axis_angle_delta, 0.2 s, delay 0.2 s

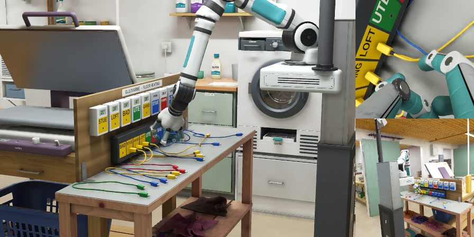R 555 202 87, 50 -34 -79, -66 44 -61, 39, tips 0 28 101, 20 -6 147, 16 22 108, -16 22 108, -20 -6 146. Base. Camera -346 2206 562, 38 -91 -18, -92 -38 0

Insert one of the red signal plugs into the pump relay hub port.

position: -2.4 0.7 0.7; rotation: 0.02 0.02 -1.00 17.6; gripper: 3.9; thumb: 0.0 0.0 0.0; index: 0.0 0.0 0.0; middle: 0.0 0.0 0.0; ring: 0.0 0.0 -0.1; little: 0.0 0.1 0.0
base: 0.0 0.0 0.0
